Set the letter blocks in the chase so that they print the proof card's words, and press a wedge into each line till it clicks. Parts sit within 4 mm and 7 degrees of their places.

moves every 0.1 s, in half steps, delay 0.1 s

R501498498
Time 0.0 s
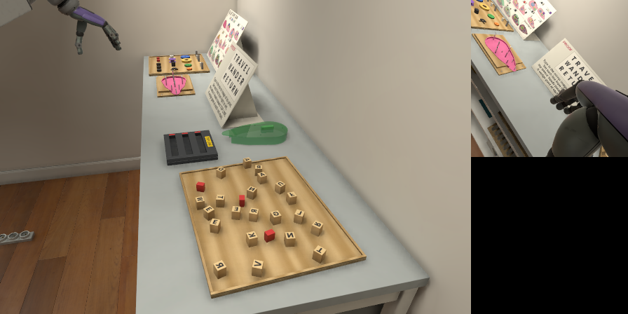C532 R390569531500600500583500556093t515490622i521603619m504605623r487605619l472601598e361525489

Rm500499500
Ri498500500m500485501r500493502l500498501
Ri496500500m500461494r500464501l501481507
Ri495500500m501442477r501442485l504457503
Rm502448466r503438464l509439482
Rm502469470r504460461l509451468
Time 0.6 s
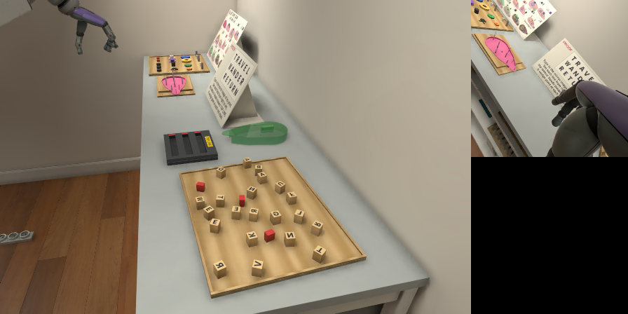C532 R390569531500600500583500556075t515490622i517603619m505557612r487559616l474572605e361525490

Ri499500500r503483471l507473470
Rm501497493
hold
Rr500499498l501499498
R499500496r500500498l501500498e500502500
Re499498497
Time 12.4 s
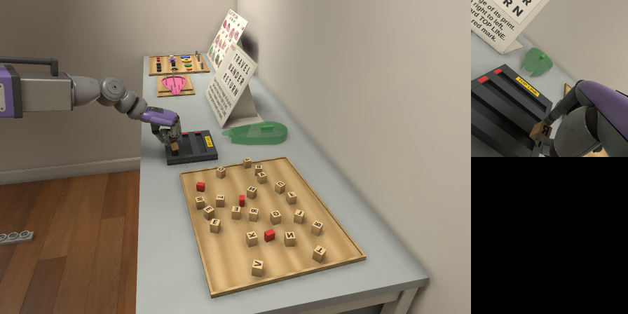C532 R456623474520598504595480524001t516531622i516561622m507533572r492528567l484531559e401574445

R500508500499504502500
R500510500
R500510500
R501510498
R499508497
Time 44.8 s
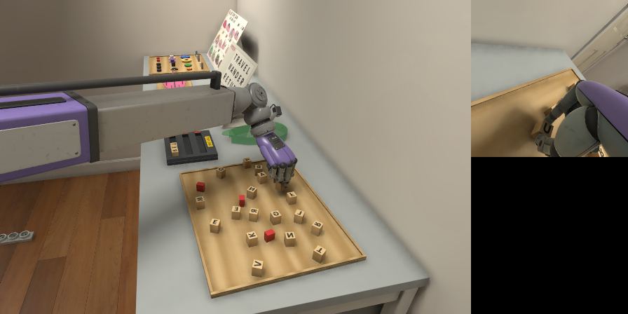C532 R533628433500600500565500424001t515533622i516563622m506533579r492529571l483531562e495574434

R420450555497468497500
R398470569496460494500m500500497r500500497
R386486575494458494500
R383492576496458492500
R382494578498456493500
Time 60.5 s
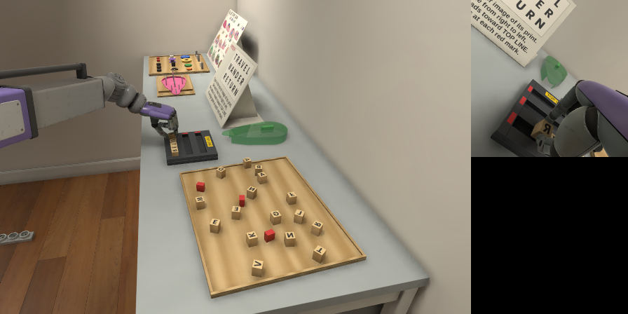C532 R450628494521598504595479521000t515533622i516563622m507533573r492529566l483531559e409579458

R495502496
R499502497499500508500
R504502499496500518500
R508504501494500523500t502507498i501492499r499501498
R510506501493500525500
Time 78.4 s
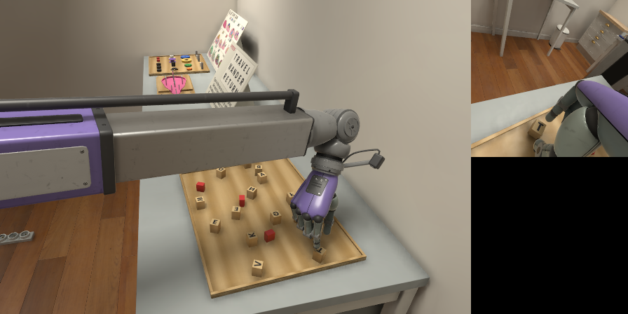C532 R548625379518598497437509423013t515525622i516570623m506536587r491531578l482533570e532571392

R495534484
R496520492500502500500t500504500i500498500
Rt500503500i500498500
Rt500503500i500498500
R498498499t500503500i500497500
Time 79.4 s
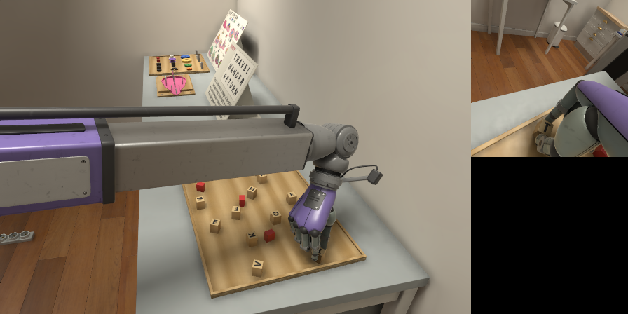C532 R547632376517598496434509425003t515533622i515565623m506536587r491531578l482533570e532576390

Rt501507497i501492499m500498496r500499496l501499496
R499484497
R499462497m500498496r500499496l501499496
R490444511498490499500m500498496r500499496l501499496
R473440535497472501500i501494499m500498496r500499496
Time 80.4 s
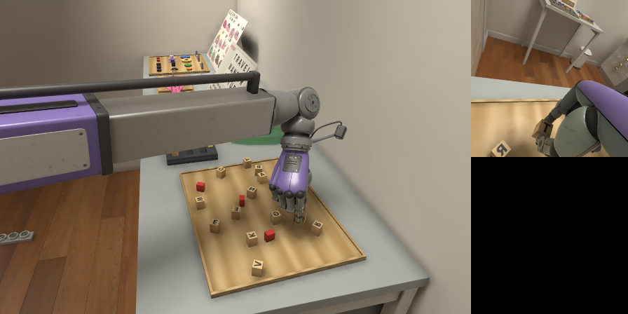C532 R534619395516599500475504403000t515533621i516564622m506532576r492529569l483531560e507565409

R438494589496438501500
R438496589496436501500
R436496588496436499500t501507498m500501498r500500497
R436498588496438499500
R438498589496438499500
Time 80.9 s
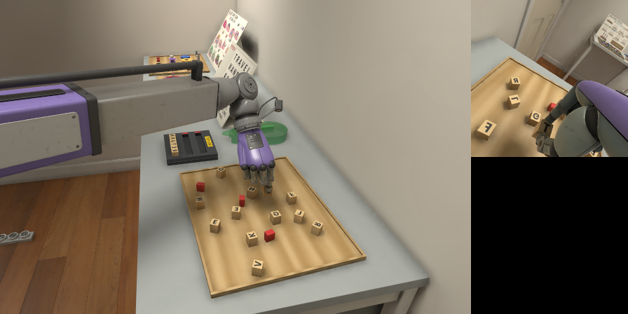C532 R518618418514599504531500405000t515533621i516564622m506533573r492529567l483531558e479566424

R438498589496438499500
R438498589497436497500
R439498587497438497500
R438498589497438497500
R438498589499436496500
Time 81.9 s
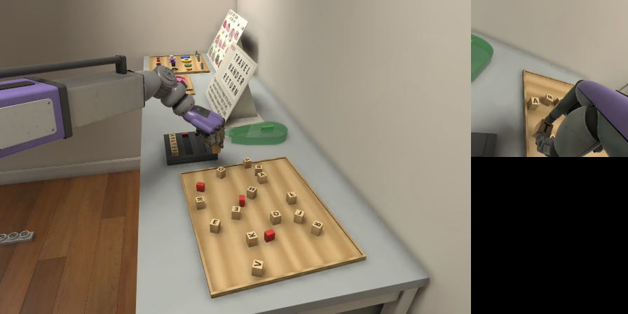C532 R487618463512599511598490482001t516533621i516564622m506533572r492529566l483531558e442568437

R454512567503450497500
R467520546505464498500
R483518524503478499500
R495508509502490501500
hold
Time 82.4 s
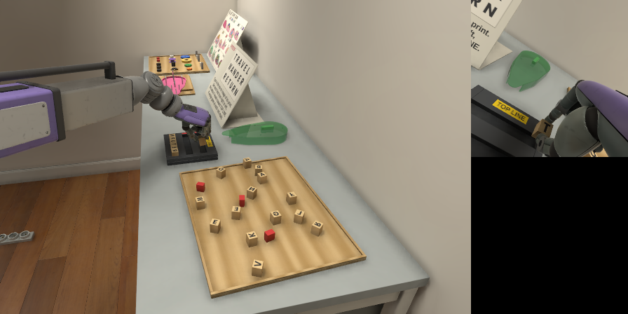C532 R476622479510598515597487521001t516533621i516564622m506533572r492529566l483531558e435572439

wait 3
R501498496
hold
R501498496
hold
hold
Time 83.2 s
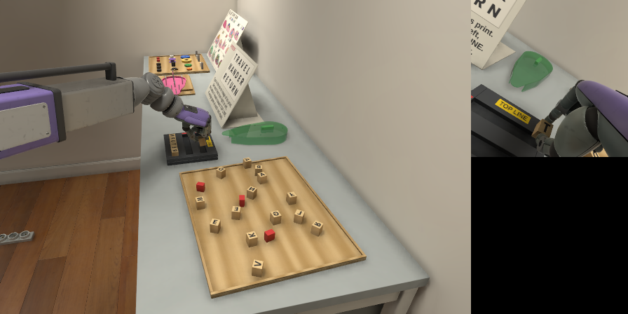C532 R476623479509598516597488521001t516533621i516564622m506533572r492529566l483531558e436572439

hold
R501500498
R501506498503500499500
R499510497504500499500
R499510496504500499500
R499508496505500498500
R501508498
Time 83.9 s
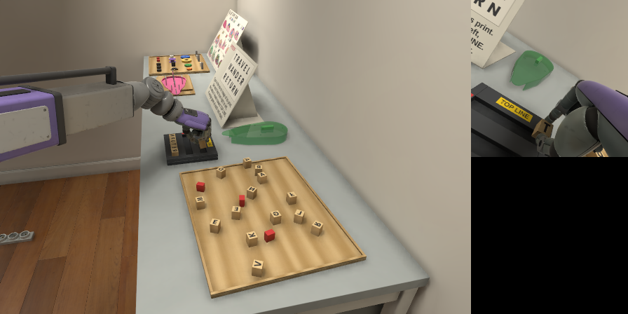C532 R477625479510598519597486521001t516533621i516564622m506533572r492529566l483531558e435575437

R501510498
R501510498
R499508497
R497506497
R495502496
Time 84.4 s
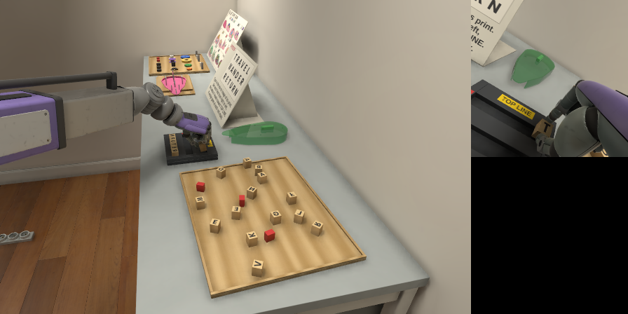C532 R476628479511598519597485521001t516533621i516564622m506533572r492529566l483531558e435577437

R495500496499500502500
R501502498499500510500
R506504500495500521500
R508506501493500525500
R508504501496500524500
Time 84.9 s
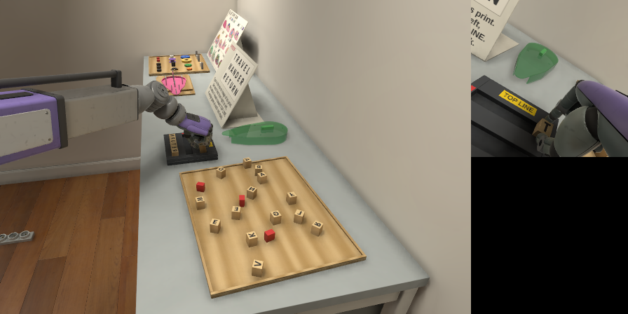C532 R477629479499599516598497521000t516533621i515564623m506533572r492529566l483531558e440576439

R508502496497500516500
R505502491
hold
R499500496
hold
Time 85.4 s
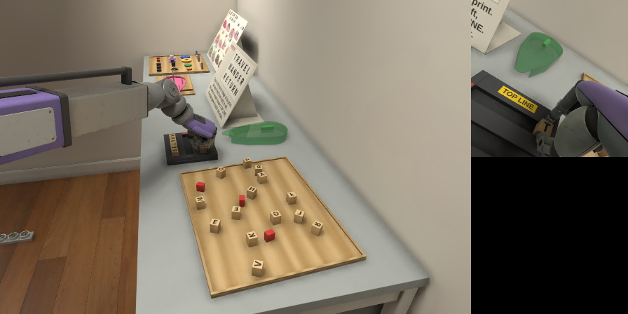C532 R477630478492599515598505521000t516533621i515564623m506533572r492529566l483531558e444575439

hold
hold
Rt500503499i501496499r500500499
Rt500501500i500499500r500500499l500500501
Rt500499500i500501500r499500500l500500499
Rr500500499l501500500
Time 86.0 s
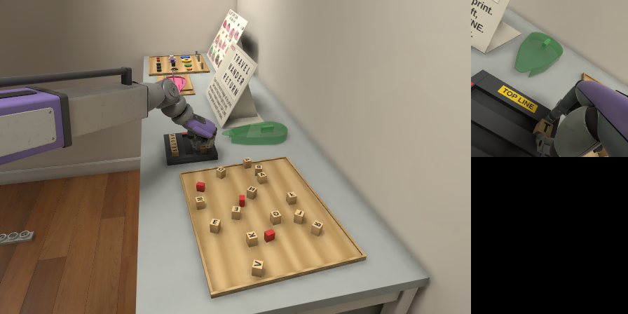C532 R477631478492599515598505521002t515532622i515565623m506533572r492529567l483531558e444575439

Rt500499500i500501500r500500499l501500500
Rt500499500i499502500r501500500l500500501
Rt500496500i499505500
hold
Rt500496500i500502500m500501503r499500503l500500502
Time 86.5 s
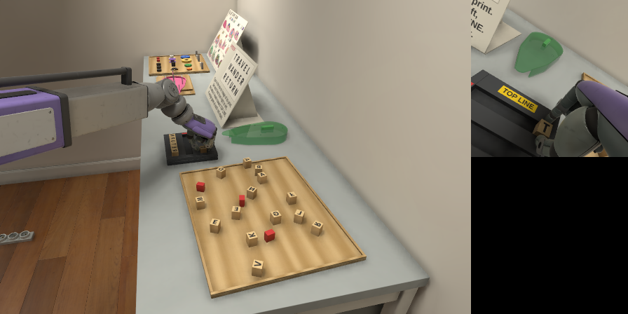C532 R477631478492599515598505521007t515529622i515569623m506533572r493529567l483531558e444575439

Rm500500507r499500505l500499506
Rm500500508r499502508l500501508
Rm500501505l500501505
R501490498500498500500t500499500m500501503r500502505l500501503
R501470496500496500500m500501503r500501503l500501502
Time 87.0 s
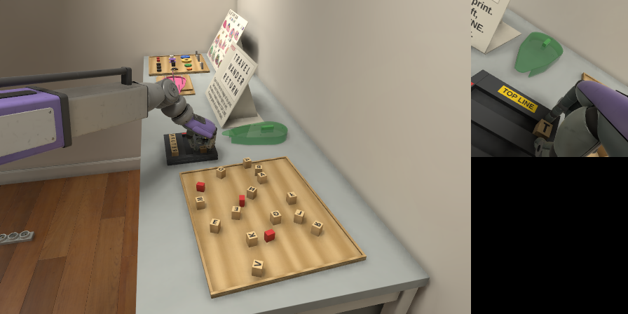C532 R477631478492599515598505521010t515527622i515569623m507534580r492530575l483531565e444575439

R511458491500486500500m500501503l499501505
R531464479497468497500m500501503
R551476469495452496500m500501503
R562490460495446496500m500501503
R567498457496444494500
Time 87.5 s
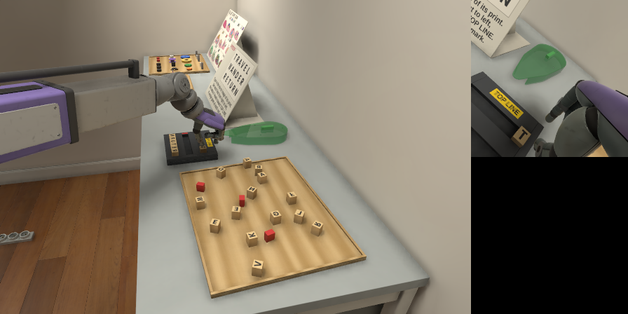C532 R487623473491599509587504550011t515526622i515569623m507535585r492531578l482532570e455569430

R565500459498442495500
R565500459498442495500
R567500457498442493500
R567502457498442493500
R565502457498442493500
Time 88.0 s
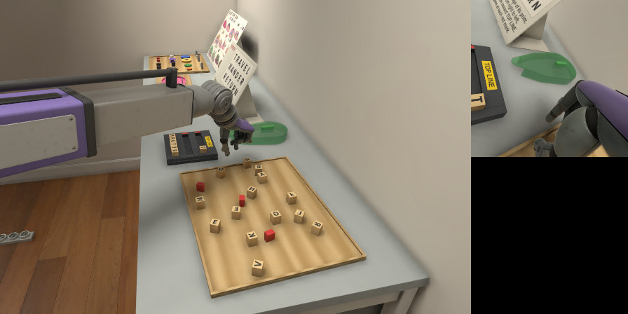C532 R502624464493600502555502583011t515526622i515569623m507536586r492531578l482532570e474569420

R563502458499444491500
R558502459501448492500
R550500464500456494500
R539500473501466496500
R525500483501478498500
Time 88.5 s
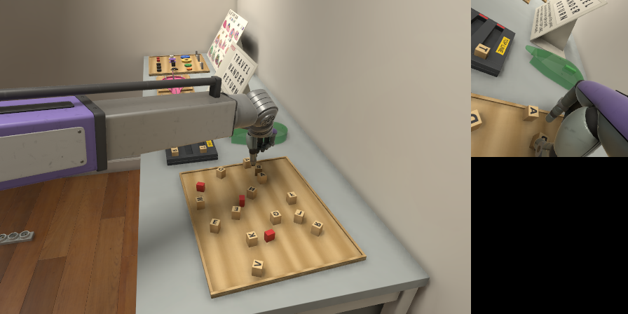C532 R517625454499600500514500599011t515526622i515569623m507536586r492531578l482532570e497571411

R510498491
hold
R499498497500500500500
hold
Rt500501500
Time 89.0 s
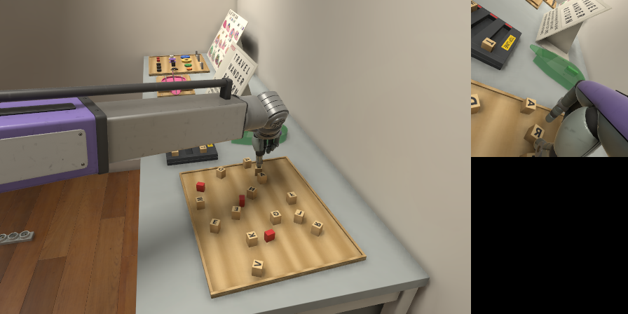C532 R520625453500600500507500600011t515526622i515569623m507536586r492531578l482532570e502571409

R500514500500498500500t500504501i500497500
R499532502i500496500
R499534502t500504500
R500520500t500505500i501496500
R501508498t500505499i501495499
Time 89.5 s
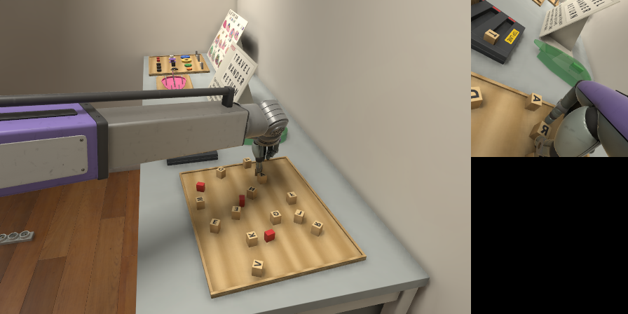C532 R520631454500600500506500600005t515531622i515565623m507536586r492531578l482532570e503576410

Rt500505500
Rt500503499
Rt501507497i501493499m500499497r500499497l501500498
Rt501508497m500498496r500499496l502499496
Rm500498496r500499496
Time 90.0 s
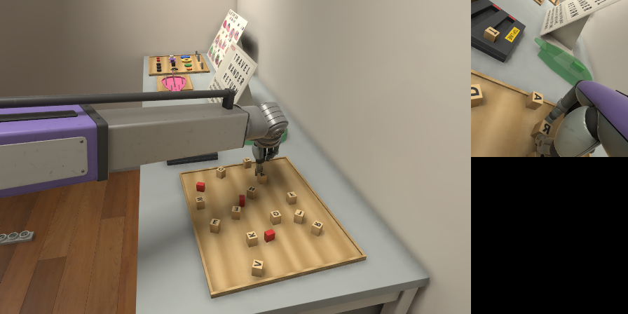C532 R520632454500600500506500600001t515533622i516564623m507535584r492530576l482532568e503577410

Rt501506498m500498496r500499496l502499496
Rm500498496r500499496l501499496
Rt501507498m500499496r500499496
R499488497m500499496r500499496l501500497
R499466497m500499496r500499496
R490446505501508498500
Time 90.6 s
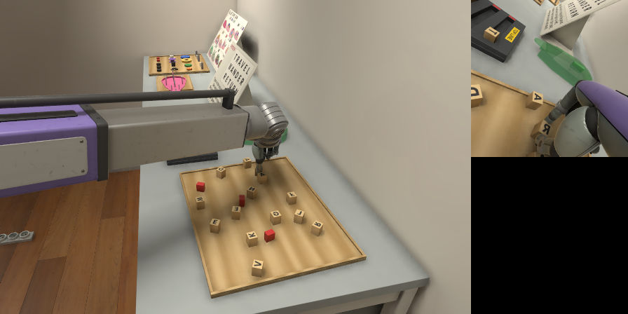C532 R520630454500600500506500600001t515532622i516563622m507532577r492529570l483530562e503575410

R473436516504524499500m500500497r500500496l500501498
R452446528507540498500
R436466539509552499500
R427482547510558497500m500501498r500500498
R424490548510560495500
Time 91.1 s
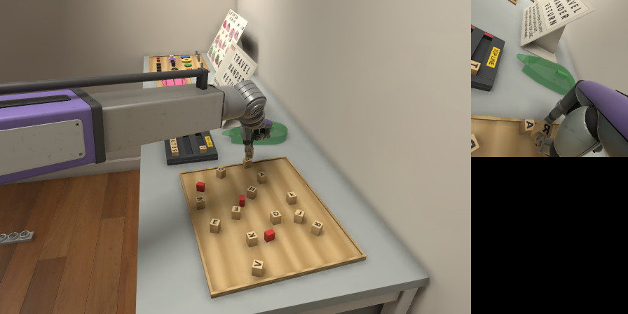C532 R510619461501600505536495593000t515532622i516563622m507532574r492529567l483531559e481566415

R424494548508560494500
R424496550509560492500
R423498552507560492500
R424500550507558492500
R426502549505558491500
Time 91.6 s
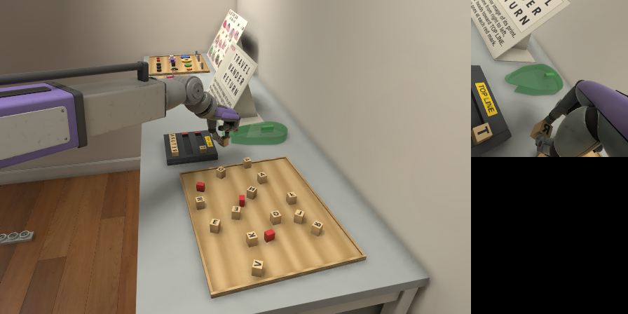C532 R492618472509599509575488565001t515532622i516563622m507533572r492529567l483531559e455568426

R431506546506556489500
R442512539503548491500
R459520526503536492500
R476520515499522496500
R490512505499510497500
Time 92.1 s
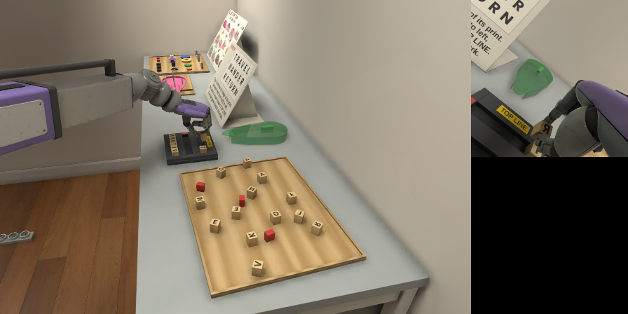C532 R476621484520598507595478524001t515532622i516563622m507533572r492529567l483531559e431574447

hold
hold
hold
R499500497
R499504497
R501508498
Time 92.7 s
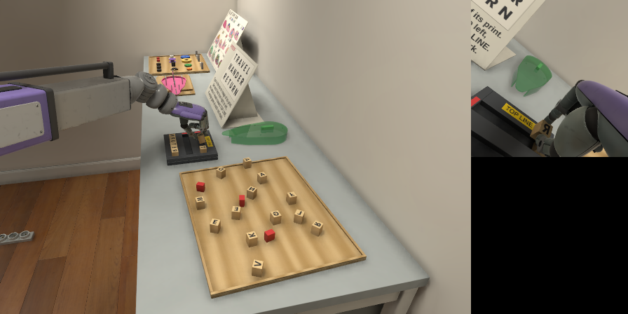C532 R475623484521598506595478522001t515532622i516563622m507533572r492529567l483531559e430575448

R501510498
R501510498498500499500
R501508498
R501508498
R499508497
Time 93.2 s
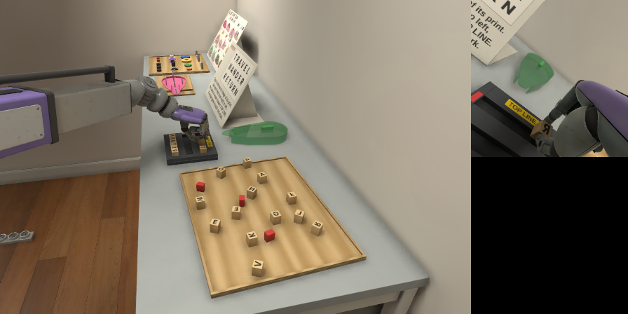C532 R475626484521598505595478522001t515532622i516563622m507533572r492529567l483531559e430577449

R499508497
R497506497
R497504497
R495500496499500502500t502508498i500494499r499501498
R499502497499500510500
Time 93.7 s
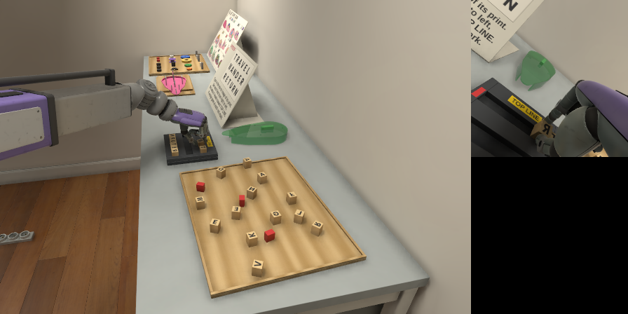C532 R475628484521598505595478522001t515532622i516563622m507533572r492529566l483531559e430579448

R504504499495502520500
R510506501493500525500
R511504499493500525500
R508502496496500518500
R504502493
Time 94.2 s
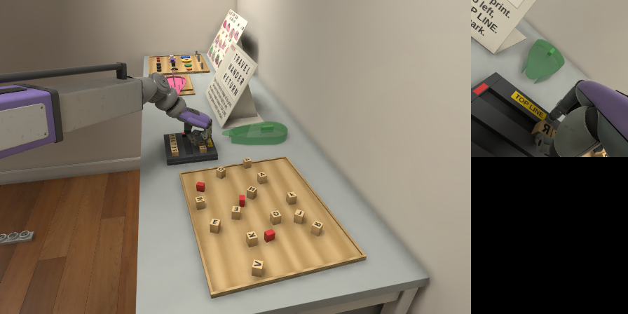C532 R476630484503600500597497522001t516532622i516563622m507533572r492529566l483531558e438576451

R501502492
hold
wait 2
Rt500504498i500496499r500500499
Rt500501500i500499500r500500499l501500500
Rt500499500i500501500r499500500l500500499
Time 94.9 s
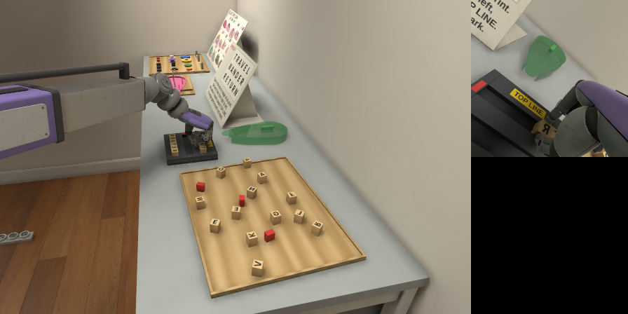C532 R476630483503600500597497522001t516532622i516564622m507533572r492529566l483531558e439576451

R501498498r499500500l499500500
Rt500499500i500501500r499500500l500500501
Rt500499500r501500500l501500501
Rt500496500i499504501r501500500l501500500
Rt500494500i500506501m500500505r500500503l501500504
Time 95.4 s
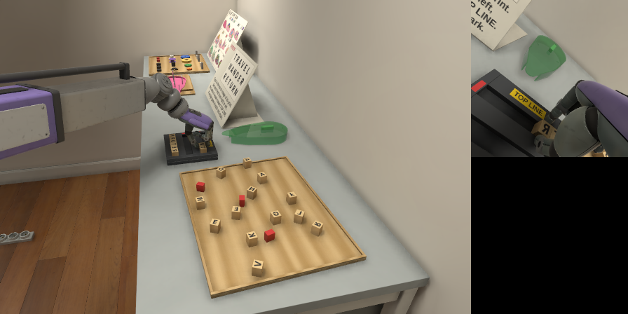C532 R476631483503600500597498522004t516530622i515565623m507533572r492529567l482531558e439576451

Rt499495500m500501505r500501507l500501505
Ri500502500m500500508l500501508
Rm500500507r500501507l500500504
Rm500501506r499501505l500501507
R499490497l500500505
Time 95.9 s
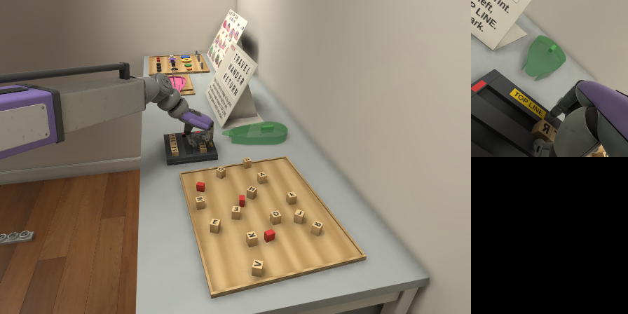C532 R476630483503600500597497522011t515525622i515570623m507533582r492530575l482532565e439576451

R501470496m500501503l500501504
R517458487502498501500m499501503
R550464466502494501500m499501502
R581478449499490502500l500500501
R597494438499488502500m500501501
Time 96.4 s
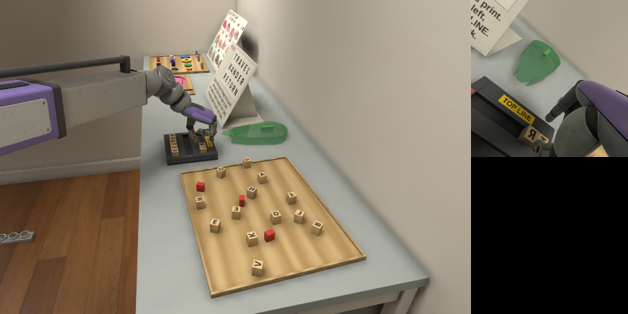C532 R483624479502600501597498525013t515525622i515570623m506535586r491531578l482532569e447570444

R600502437499488502500m500501501
R597504438499488502500
R584502446499490502500
R565502459500492500500
R541500472
